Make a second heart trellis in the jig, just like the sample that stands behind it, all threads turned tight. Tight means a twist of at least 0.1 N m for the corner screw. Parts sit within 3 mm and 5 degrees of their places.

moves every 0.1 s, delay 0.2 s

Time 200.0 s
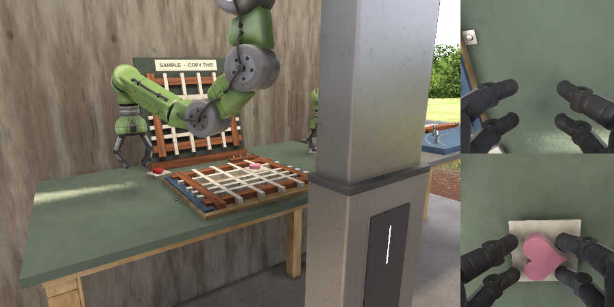C514 R608585611500600499408501538033t518476646i518525646m482525646r482475646e602513534 L424562484500600500406500465035t519526646i518474647m482474647r482526647e487523446

Rt500502500i500498500m500498500r500502500
Rt500503501i500501501m500501501r500498501
Rt500506499i500491498m500491498r500511497
Rt500517493i500475489m500475489r500526488
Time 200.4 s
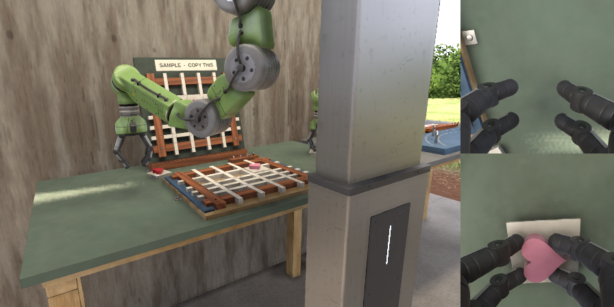C514 R608585611500600500408501538022t518480646i518519645m482519645r482481646e602514534 L424562484500600500406500465035t519526646i518474647m482474647r482526647e487523446

Rt500524488i500464481m500464481r500535481
Rt500521490i500469484m500469484r500531484
R500497499t500520490i500471485r500529485
R500494499t499519491m500472486
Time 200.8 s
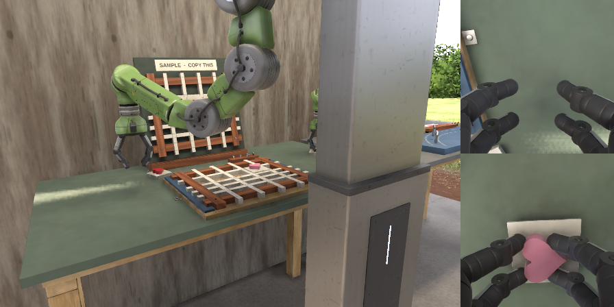C514 R608586611500600499408501538018t519483645i518517645m482517645r482483645e602514534 L424562484500600500406500465035t519526646i518474647m482474647r482526647e487523446

R500485499i500472486r500528486
R499476498
R492468493500497500500
R482466487500492500500
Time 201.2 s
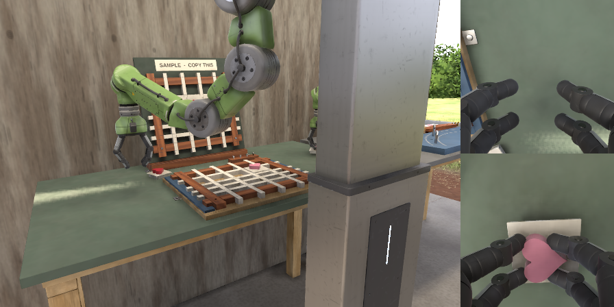C514 R608582611500600500408500538018t519483645i518517645m482517645r482483645e602513534 L424562484500600500406500465035t519526646i518474647m482474647r482526647e487523446

R467474476500486500500
R454484467499480500500
R446494461499475500500
R444497461499472500500
